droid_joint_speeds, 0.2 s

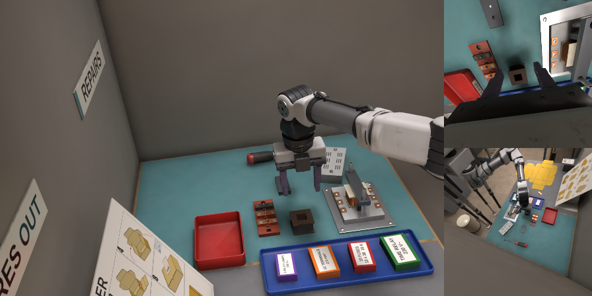R joints -46 106 94 111 -105 -81 -153, 697 -81 82, -1 -1 -100, -100 0 1, 64. Torso joints 624. Base. Camera 846 821 785, 2 -85 -53, -99 6 -13

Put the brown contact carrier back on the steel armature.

[0.38, -0.18, 0.19, -0.82, 0.10, -0.04, 0.45, 0.42, 0.003, 0.000, 0.000, 0.00]
